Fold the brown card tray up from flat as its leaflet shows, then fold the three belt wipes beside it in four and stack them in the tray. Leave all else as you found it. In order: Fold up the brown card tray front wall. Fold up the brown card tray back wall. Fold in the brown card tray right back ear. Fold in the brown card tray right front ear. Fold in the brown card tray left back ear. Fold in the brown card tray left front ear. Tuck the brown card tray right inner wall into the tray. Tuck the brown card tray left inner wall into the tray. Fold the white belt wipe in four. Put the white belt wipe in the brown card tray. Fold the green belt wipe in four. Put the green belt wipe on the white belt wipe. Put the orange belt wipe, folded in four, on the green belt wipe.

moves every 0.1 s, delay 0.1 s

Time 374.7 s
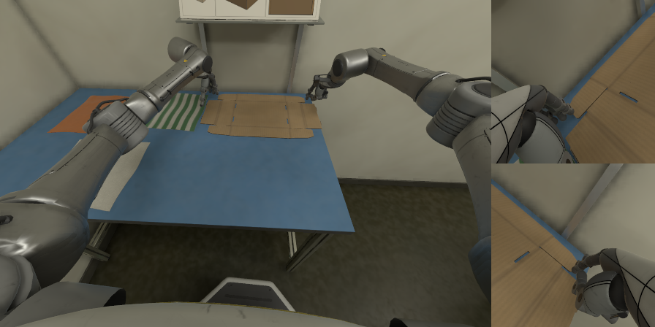C550 R576609426500600496502504600000t527585602i531619631m505544571r489541564e603547320 L459608440498600493471493404104t509510633i525387635m506387636r489387632e423568337 E505550

R504502511499511500500 L494505502501495500500
R504504509500510499500 L497508500501497500500
R503509505500506499500 L498510499
R501512501 L499509499
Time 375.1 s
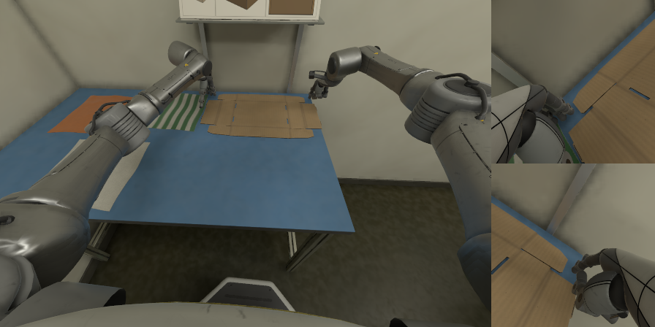C550 R578611430499600494516506599000t527585602i531619631m505544571r489541564e595548323 L457611441499600494476494403104t509510633i525387635m506387636r489387632e423570336 E505550

R500511499 L500507498
R500507498 L500505498
hold
L500500498
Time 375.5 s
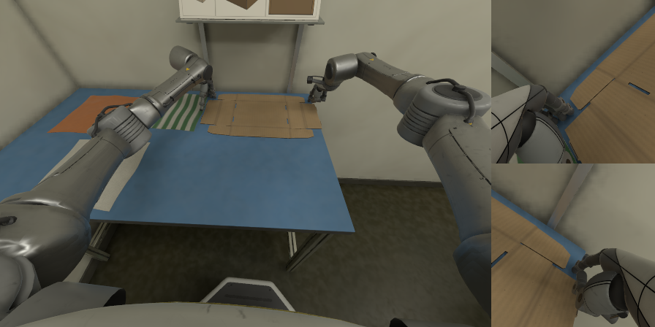C550 R578615430499600495516506599000t527585602i531619631m505544571r489541564e594551324 L457614441499600494476494403104t509510633i525387635m506387636r489387632e424571336 E505550

hold
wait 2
R499499495 L501500495
R499499492 L502500492
R502498489 L504499489m501501500
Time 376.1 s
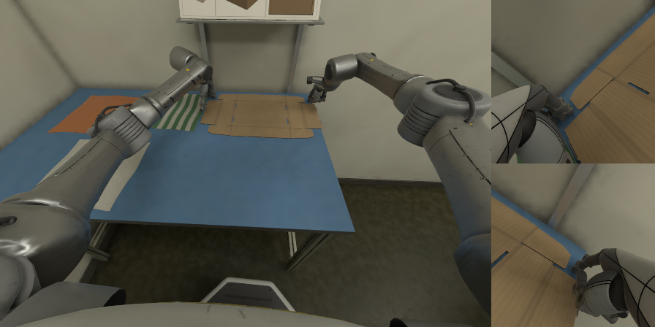C550 R577615429499600495516505599000t527585602i531619631m505544571r489541564e596550323 L457614440499600494476494403104t509510633i525387635m506385635r489387632e422572335 E505550

R504498487 L505499487m501503500
R507499487 L506499487m501502500
R507499487 L508499487499500500500
R507500488 L508500488
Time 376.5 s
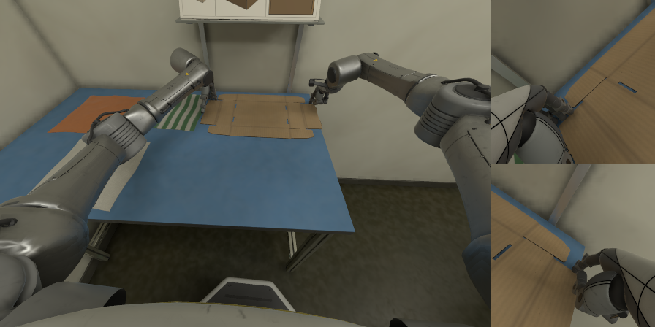C550 R579615425499600495516505599000t527585602i531620631m505544571r489541564e604548320 L460614436499600494476494403104t509510633i525387635m507387635r489387632e419575334 E505550

R507500488 L508500488
R507500488i500498501 L508500488
R508499487 L508500487
R507499487 L507500487m501503501
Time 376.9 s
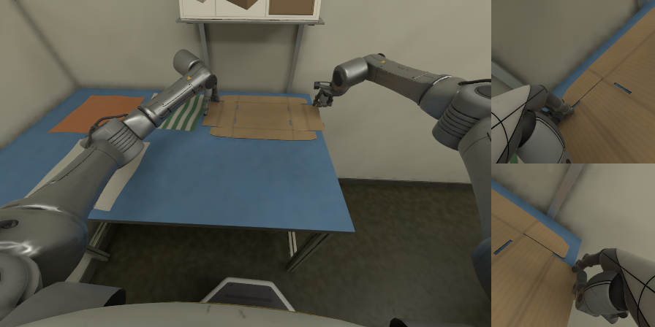C550 R583615420499600495516505599000t527585602i531621630m505544571r489541564e610547316 L463614431499600494477494403104t509510633i525387635m506386635r489387632e416578332 E505550

R507499488i499497501 L507500488e498501499
R506499491 L506501491
R504499493i499497501 L505501493
Lm501504501
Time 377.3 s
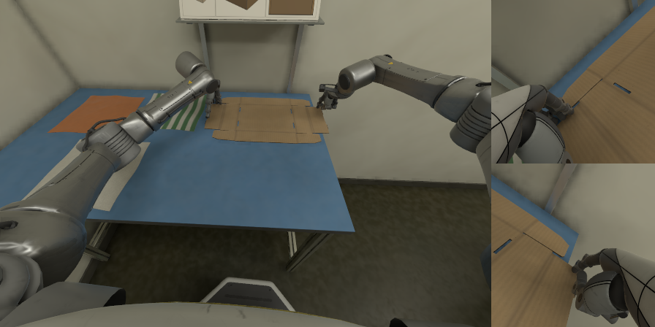C550 R585615416499600495516505599000t527585602i531619631m505544571r489541564e614546313 L466614428498600495477494403104t509510633i525387635m506386635r489387632e415579331 E505550

hold
hold
R501500497 L501501496
R502500495i500498501 L503501494m502505501
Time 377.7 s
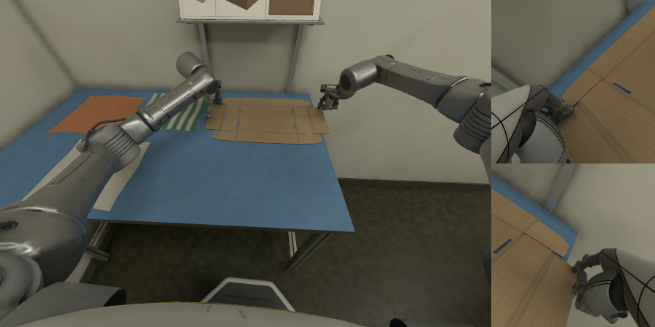C550 R586615416499600495516505599000t527585602i531619631m505544571r489541564e614546313 L466614427499600495477494403104t509510633i525387635m506386635r489387632e414579331 E505550

R504500492 L504501492
R504500491 L505501491
R505500491 L506501491
R504500491 L506501491
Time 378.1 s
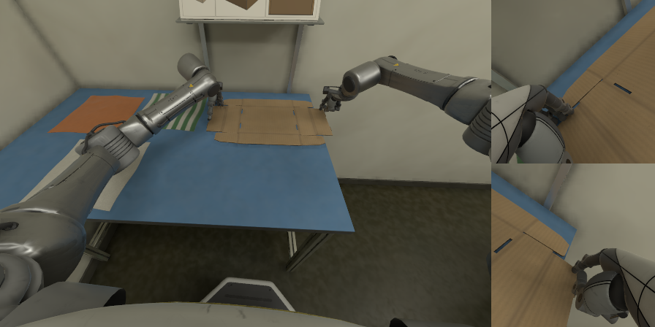C550 R588615413499600495516505599000t527585602i531619631m505544571r489541564e617545311 L468614424498600495477494403104t509510633i525387635m506388635r489387632e413581330 E505550

R504500493 L504501493
R503499494 L503501495
hold
L501501497m502502500
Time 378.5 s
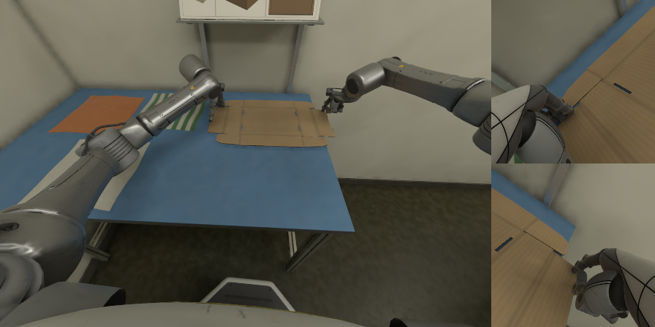C550 R589615411499600495516505599000t527585602i531618631m505544571r489541564e619545309 L469614422498600495477494403104t509510633i525387635m506388635r489387632e413582330 E505550

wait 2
Lm502503501
Ri500499500
R499498501
R498497504
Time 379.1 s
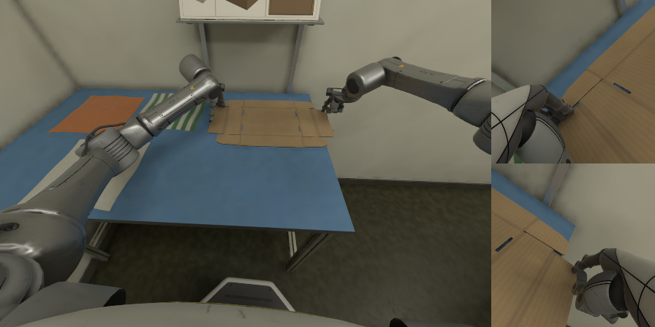C550 R589615411499600495516505599000t527585602i531618631m505544571r489541564e619545309 L469614422498600495477494403104t509510633i525387635m506387635r489387632e413582330 E505550

R498497507
R498497509i500501500
R498499509 Lm503503501
R497502508
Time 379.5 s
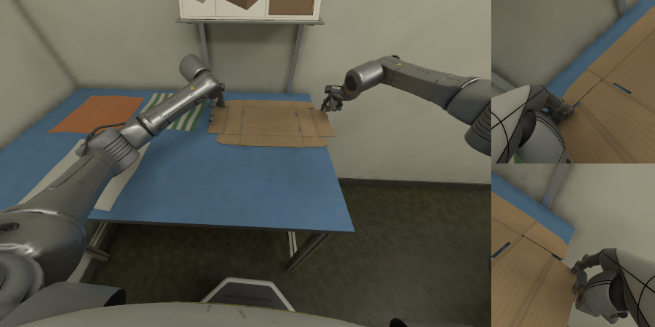C550 R588614414499600494515506599000t527585602i531618631m505544571r489541564e616546312 L469614422498600495477494403104t509510633i525387635m506387635r489387632e413582330 E505550

R497506505
R498507500
R499505496
R500501494 L501502498
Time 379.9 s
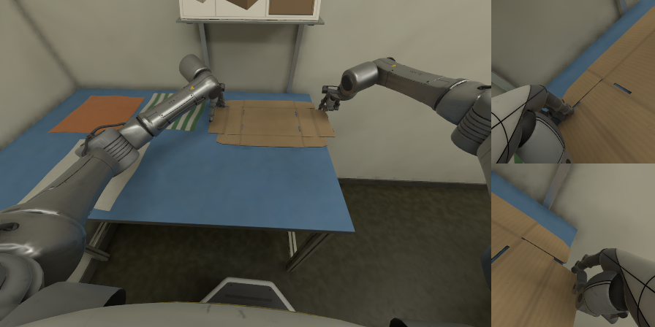C550 R588617416499600495516506599000t527585602i531618631m505544571r489541564e614548313 L469614422498600495477494403104t509510633i525387635m507388635r489387632e413582330 E505550

R503500491 L504502494
R506500488 L508501488
R511499483 L512501483m502503501
R514498479 L514501479
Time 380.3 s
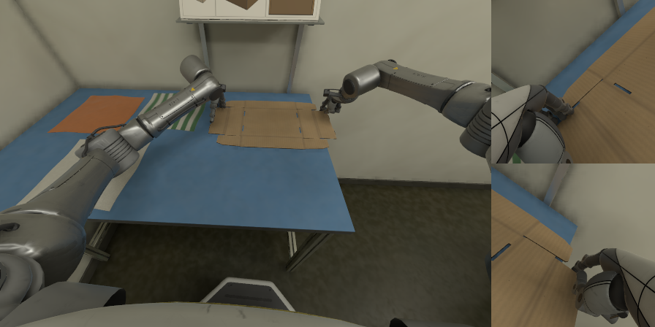C550 R589618412499600495516505599000t527585602i531618631m505544571r489541564e619546309 L472614419498600495477495403104t509510633i525387635m507386635r489387632e412584329 E505550

R515498478 L516501477m501504501
R515499478 L516502477
R515499478 L515502478
R515499478 L515501477m500503500
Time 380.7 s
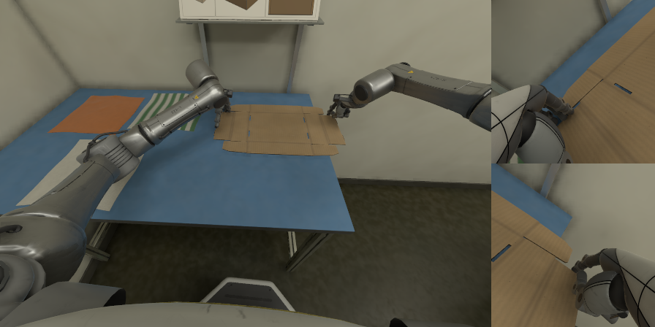C550 R596617403499600495516505599000t527585602i531618631m505544571r489541564e628544302 L478614410499600495477495403104t509510633i525387635m508387636r489387632e412587327 E505550

R514499478 L515501477
R514499478 L516501477
R514499478 L516501478m500503501
R515499478 L515501478
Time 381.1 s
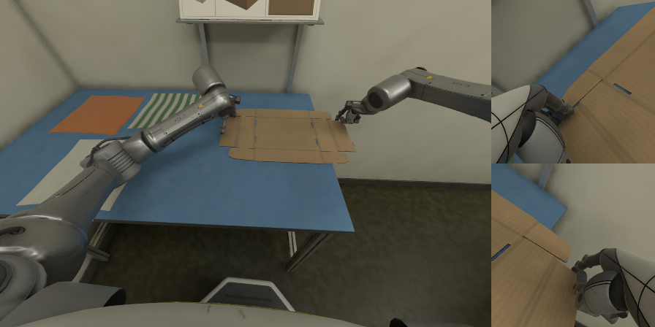C550 R602617394499600495516505599000t527585602i531618631m505544571r489541564e635542293 L485614401499600495477495403104t509510633i525387635m507387635r489387632e413591326 E505550

R514499478 L515501477e505504500
R514499478 L515502477
R514499478 L515502477
R515499478 L516502477
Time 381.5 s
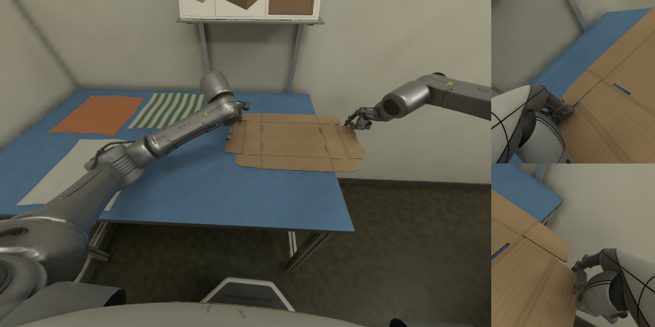C550 R609617385499600495516505599000t527585602i531618631m505544571r489541564e641540285 L491614392499600495477495403104t509510633i525387635m506386635r489387632e415593325 E505550

R515499478 L516501477m502505501
R514499479 L515501478
R510499483 L512502482
R507498488 L508502487m502505501
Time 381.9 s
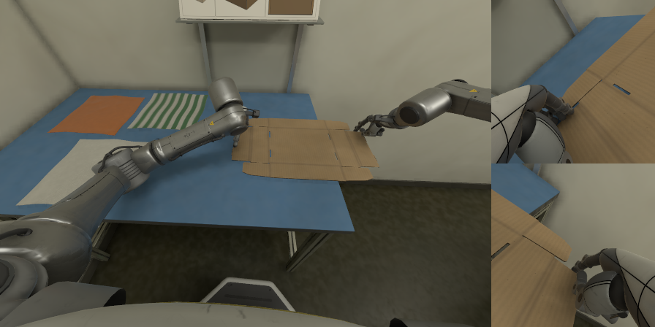C550 R615617376499600495516505599000t527585602i531618631m505544571r489541564e645538276 L497614383499600495477495403104t509510633i525387635m506386635r489387632e418595325 E505550

R503498494 L504502493
R500499498 Lm502506501
hold
hold
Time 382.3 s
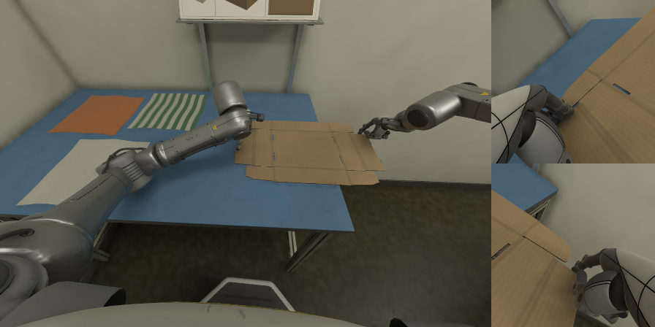C550 R616617374499600495515505599000t527585602i531618631m505544571r489541564e645538275 L499614381499600495477495403104t509510633i525387635m506387635r489387632e418596325 E505550

L500501498
R499495499e498496503 L500498498e501495501
R499489499e498489503 L500491499m502506501e501488501
R499481499e499483503 L499483499e501481501
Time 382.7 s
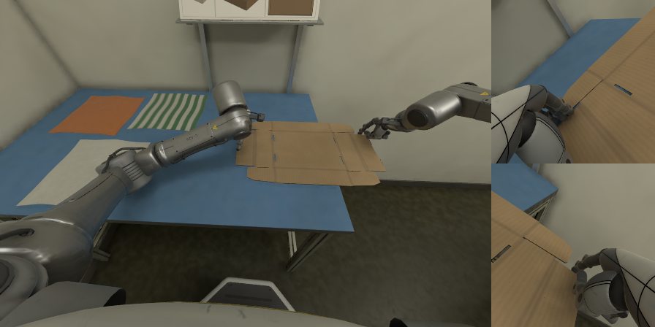C550 R616617374499600495516505599000t527585602i531618631m505544571r489541564e645537275 L499614380498600494477494403104t509510633i525387635m508391636r489387632e418596325 E505550

R499475499e499480502 L499476499m500498500e501477501
R499470499e499477502 L499471499m499495499e502475502
R499472499e499478502 L499472500m498495499e502476502
R499476499e499480503 L499476500e501478501
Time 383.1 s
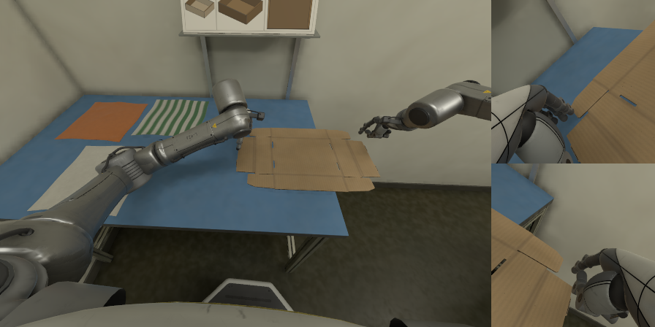C550 R617615374499600495516505599000t527585602i531618631m505544571r489541564e645536275 L499613380498600494476493403104t509510633i525387635m507388635r489387632e418595325 E505550

R499480499e499482503 L499479499e501479500
R499478499e499481503 L499478499e501478500
R499476499e499479503 L499477499e501477501
R499477499e499480503 L499478499e501478501
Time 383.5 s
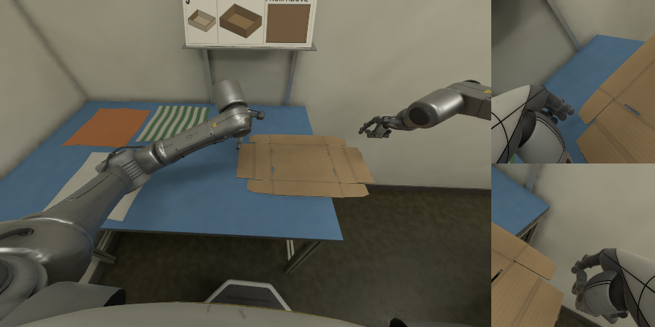C550 R617616374499600495516505599000t527585602i531618631m505544571r489541564e645536275 L499613380498600493476493403104t509510633i525387635m506387635r489387632e418595325 E505550

R498478499e499481503 L499478499e501479501
R499480499e499483503 L499480499e501480500
R499481499e499483503 L499482499e501481499
R499486499e498485504 L499486499e501483498
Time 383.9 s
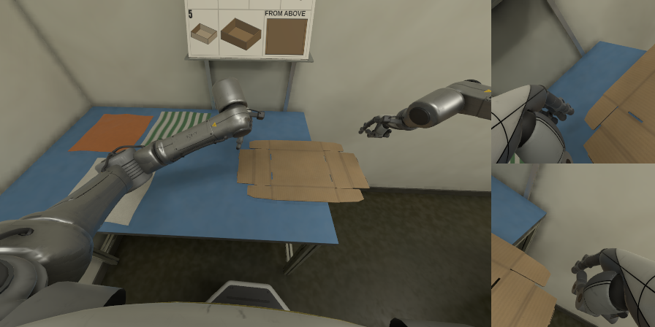C550 R616616374499600495516505599000t527585602i531618631m505544571r489541564e645537275 L499613380498600494476493403104t509510633i525387635m506387635r489387632e418595325 E505550

R499492499 L499492499
hold
hold
hold
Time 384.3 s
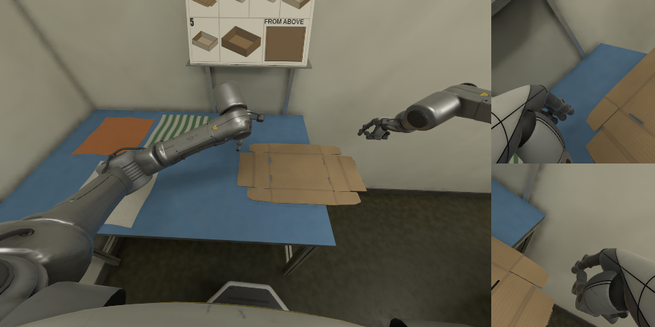C550 R617618374499600495516505599000t527585602i531618631m505544571r489541564e645537275 L499614380498600493476493403104t509510633i525387635m506387635r489387632e418596325 E505550

hold
hold
R496499498500501501500
R487502497500502506500
R474505495500504513500
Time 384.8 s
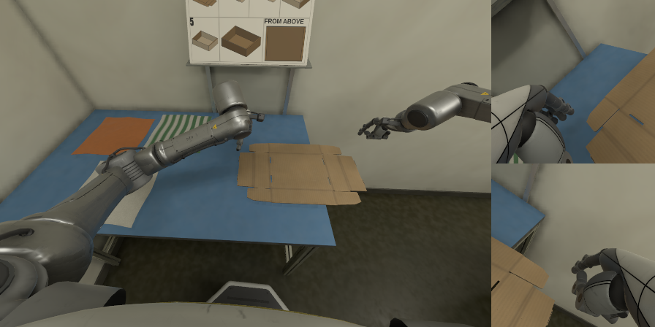C550 R615618373497600495516506598000t527585602i531618631m505544571r489541564e645538275 L499614380498600494476493403104t509510633i525387635m506387635r489387632e418596325 E505550

R460507493500508520500
R448508489498511527500
R437505486496515535500
R430500484493520543500
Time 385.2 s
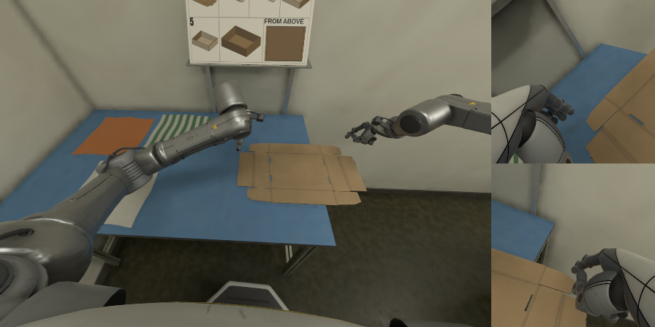C550 R596621370464593496526515595000t527585602i531618631m505544571r489541564e646544274 L499614380498600494476493403104t509510633i525387635m506387635r489387632e418596325 E505550

R429492483489524549500
R432484483484529554500e503538489
R440477484479533558500
R454472487473536562500
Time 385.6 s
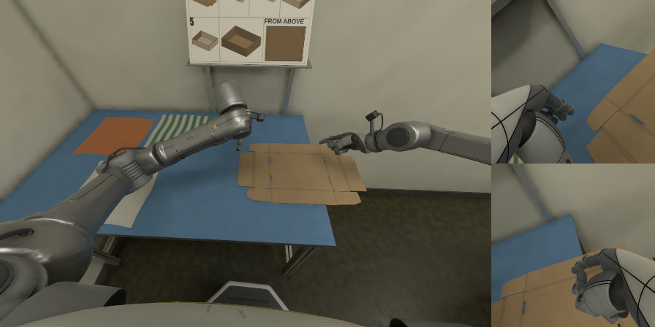C550 R564615364411545508535555576000t527585602i531618631m505544571r489541564e647557270 L499614380498600493476493403104t509510633i525387635m506387635r489387632e418596325 E505550

R471470492467539565500
R489474496461541567500
R505480500457542569500
R519488502456542570500
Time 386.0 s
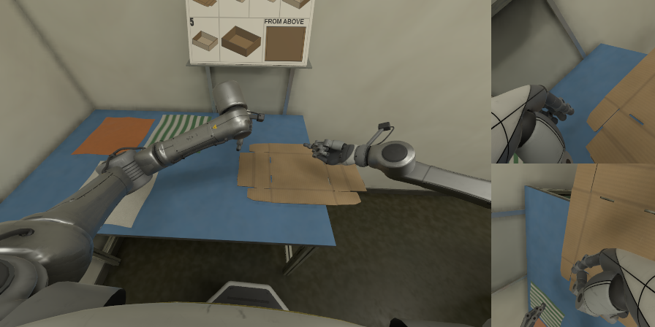C550 R555600364423475559487596523000t527585602i531618631m505544571r489541564e648572260 L499614380498600493476493403104t509510633i525387635m506387635r489387632e418596325 E505550

R528497501456542569500
R533506496456541569500e490545467
R534515490457540567500e488541468
R531521482458539565500e486540468
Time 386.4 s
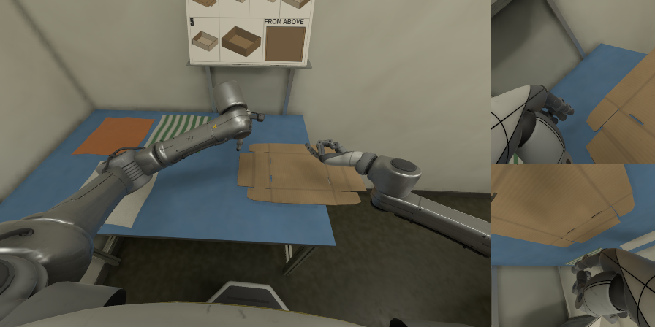C550 R571601366500492600411546504000t527585602i531618631m505544571r489541564e645589246 L499614381498600493476493403104t509510633i525387635m506387635r489387632e418596325 E505550

R524526473460536560500e485537469
R516528466463534555500e484533470
R509527461465531549500e483529471
R503524459467527543500e484525473
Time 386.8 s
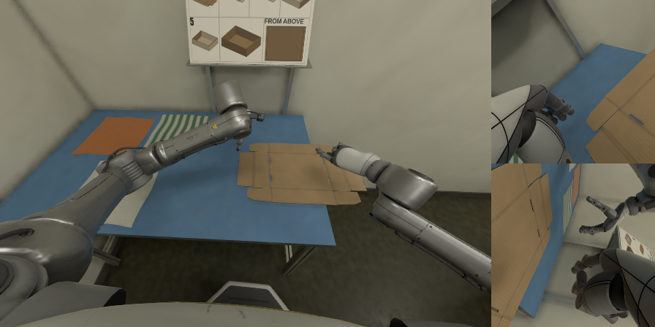C550 R582615353524561575414477546000t527585602i531618631m505544571r489541564e639602232 L499614381498600493476493403104t509510633i525387635m506387635r489387632e418595325 E505550

R498520459471524536500e485521476
R496515462475520529500e487516479
R495511467479516523500e490512483
R495508473483512518500e492509488
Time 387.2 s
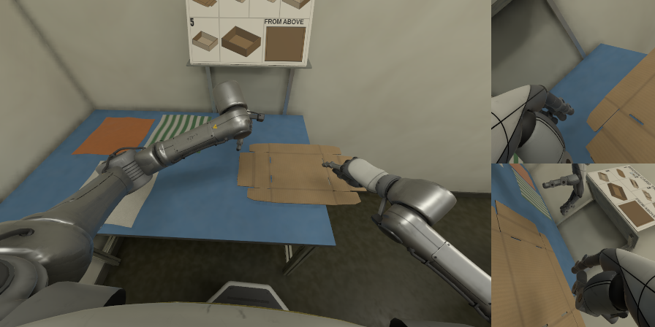C550 R580625335502592538451468581000t527585602i531618631m505544571r489541564e634609222 L499614381498600494476493403104t509510633i525387635m506387635r489387632e419596325 E505550

R495505480488509512500
R496502488493505506500
R498500495497502502500
hold
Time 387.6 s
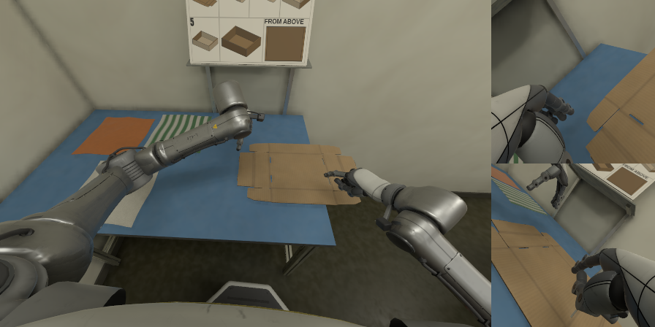C550 R578627328491596525465474590000t527585602i531618631m505544571r489541564e632610219 L499614381498600494476493403104t509510633i525387635m506387635r489387632e419595325 E505550

hold
hold
R499499499500500500500
R499499500
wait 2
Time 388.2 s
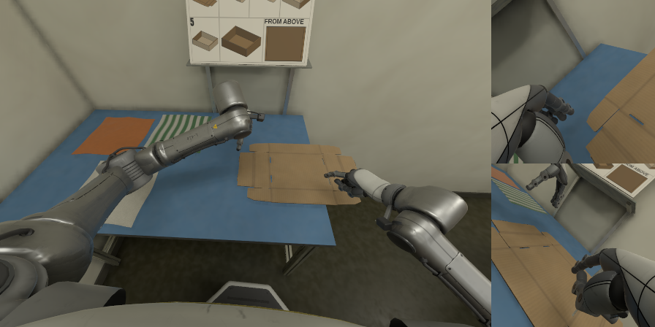C550 R578627328491597524465474590000t527585602i531618631m505544571r489541564e632610219 L499614381498600494476493403104t509510633i525387635m506387635r489387632e419595325 E505550

hold
Rt499498503i499500500
Rt496485516i495499501m501500500
Rt489451532i491497502m501500502r500501502
Rt485423529i489495502m501502506r500501505
Rt487430515i491495502
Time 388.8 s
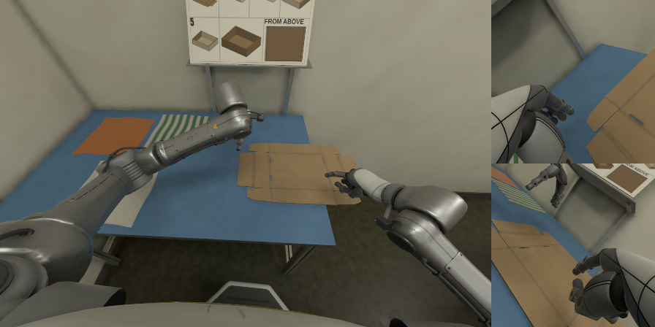C550 R578627328491597524465474590009t520555628i524617633m506544572r489541565e632610219 L499614381498600494476493403104t509510633i525387635m506387635r489387632e419595325 E505550

Rt492452499m500503507r500502505
Rt497476496
hold
hold
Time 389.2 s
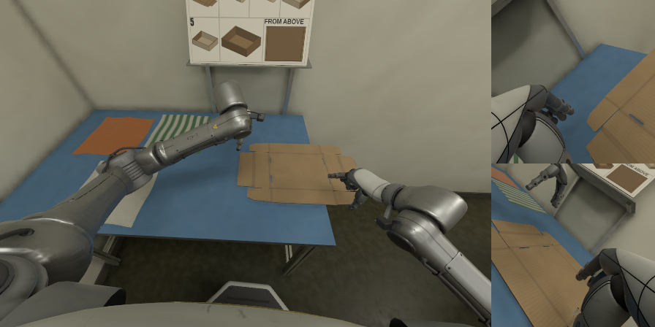C550 R578627328491597524465474590072t509492634i517613634m506547580r489543571e632610219 L499614381498600494476493403104t509510633i525387635m506387635r489387632e419595325 E505550

R499500499501500500500t501506500i500496501r500500501 L504502497500504500500
R499502499t502510501i500493501 L511506496500508500500
R499505499502500501500t502511501i500491501 L517509494500512500500
R499506499503500501500t502510500i500491500 L521511492500515500500
